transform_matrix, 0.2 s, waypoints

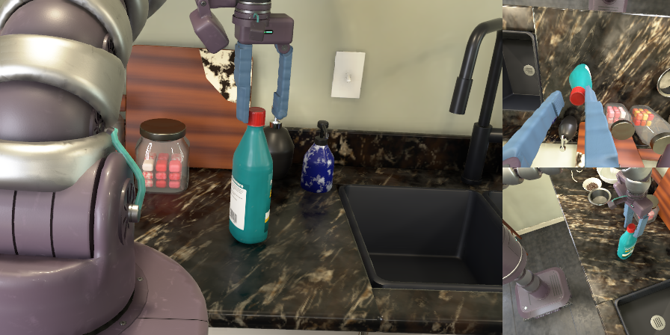R 703 -200 258, 1 -1 -100, -22 97 -1, 52. Camera -445 -146 654, 91 -6 -40, -3 -100 6
matrix: -0.975 -0.224 0.006 0.703 -0.224 0.975 -0.006 -0.200 -0.004 -0.008 -1.000 0.258; gripper: 0.052

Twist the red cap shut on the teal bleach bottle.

matrix: -0.977 -0.211 -0.003 0.700 -0.211 0.977 -0.004 -0.195 0.004 -0.003 -1.000 0.278; gripper: 0.085
